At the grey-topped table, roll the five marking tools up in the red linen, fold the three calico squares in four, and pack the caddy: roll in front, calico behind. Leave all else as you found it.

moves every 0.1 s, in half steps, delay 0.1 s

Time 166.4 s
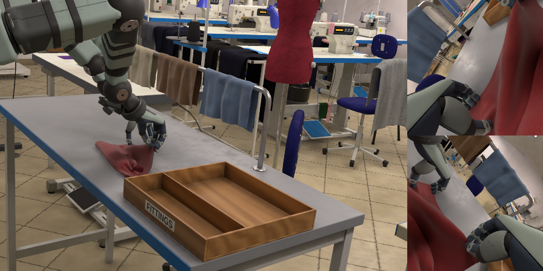C517 R478615588511599509577486563000t513537603i518547604m503546604r489543602e464521520 L467629633502600500401502489035t512485604i518438605m503437605r489438602e391532626

L494508499t502482497i500508499m500505499r500504500
L494508499500500500500t501487497i500507499m500505499r500504500
L492508497t500495499m500504500r500505500
L492508497t500501501r500505500
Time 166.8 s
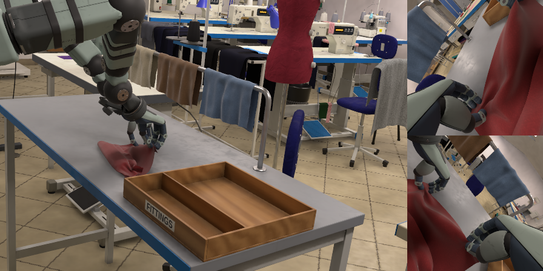C517 R478616588511599509577486563000t513537603i518547604m503546604r489543602e464521520 L467630633502600500401502489010t514467601i518446603m503443603r489444602e391532626

L492508499t499505502i500499501
L494510499t499506502m500500501r500503500
Lm500500501
Lt499506502i500498501r500502500
L492512499m500500501
Lt500507502i500497501m500499501r500499500
Lt500509502i500495501m500496501r500494500
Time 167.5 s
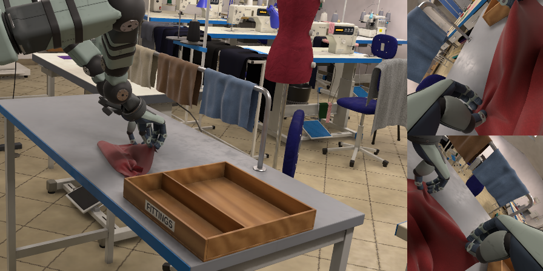C517 R478615588511599509577486563000t513537603i518547604m503546604r489543602e464521520 L467629633502600500401502489012t513470602i518447604m503445604r489449602e391532626

Lt500510502i500494501m500495501r500491500
Lt499511502i500494501m500495501
L492512499t499511502i500495501m500495501
Lt499512502i500495501
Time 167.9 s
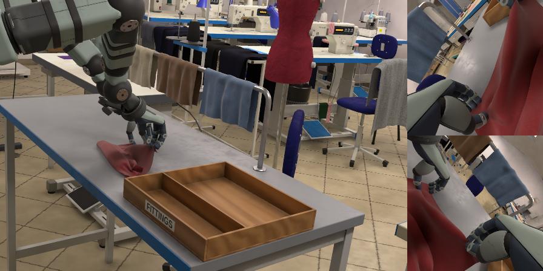C517 R478615588511599509577486563000t513537603i518547604m503546604r489543602e464521520 L466629633502600500401502489020t513475603i518442605m503442605r489440603e391532626

Lt500512502
L492512499i500497501m500498501r500501500
Lt500511502
L490512499t500505501i500501500m500500501r500502500
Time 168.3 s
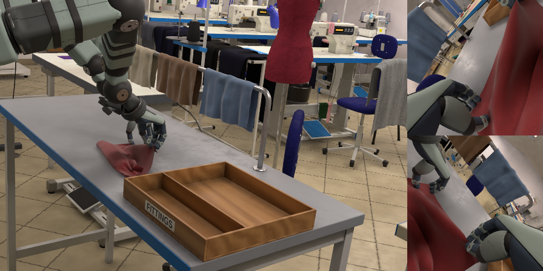C517 R478615588511599509577486563000t513537603i518547604m503546604r489543602e464521520 L467629633502600500401502489027t513479604i518440606m503439605r489440602e391532626

Lt500499500i500502500m500501500r500503500
L490512499t501491498i500506498m500503499r500505500
Lt501485496i500509497m500505498
L492510499t501484496i500509498
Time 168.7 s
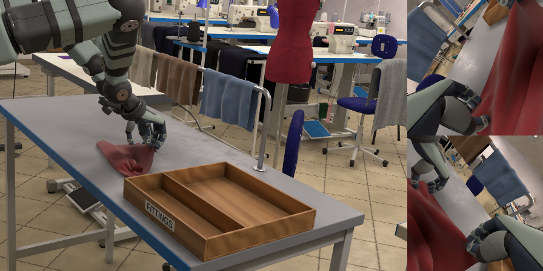C517 R478615588511599509577486563000t513537603i518547604m503546604r489543602e464521520 L466629633502600500401502489018t513474603i518445604m503442604r489445603e391532627

Li500506499m500503500
L494508497i500504500m500502501r500502500
L492508497t500496499i500503500m500502501r500503500
Lm500502501r500503500
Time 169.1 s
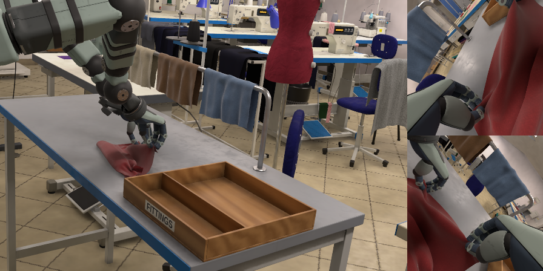C517 R478615588511599509577486563000t513537603i518547604m503546604r489543602e464521520 L466630633502600500401502489001t514463600i518451603m503447603r489447603e391532627

L492510499t500501501i500501500r500503500
Lt500504502i500499501m500500501r500503500
Lt500505502
L492512499t499505502i500498501
Lt499505502r500501500
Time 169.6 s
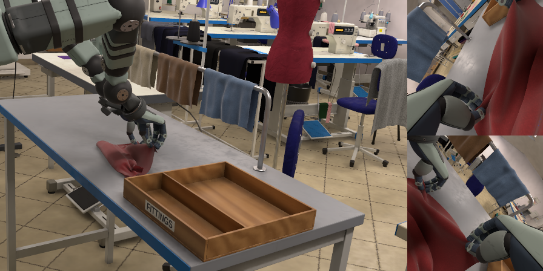C517 R478615588511599509577486563000t513537603i518547604m503546604r489543602e464521520 L466630633503600500401503489004t513466602i517452604m503448604r489451603e391532627

Lt499505502i500497502
Lm500498502
Lt499506502r500501500
Lm500499501
Lr500502500
hold
Lr500500499
Lm500500501r500498500
Lt500502502i500500501m500502501
Lt500503501i500498501m500499501r501500500
Lt500497499i500502499m500501500r500502500
Lt501491497i500506498m500502499r500503500
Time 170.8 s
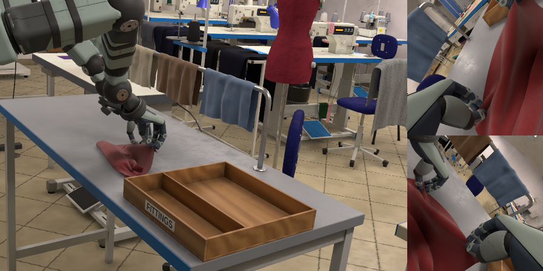C517 R478615588511599509577486563000t513537603i518547604m503546604r489543602e464521520 L466629633503600500401503489004t513467603i517452605m503449605r490452602e391532627

Lt501489496m500503499r500503500
hold
hold
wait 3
Re509516489
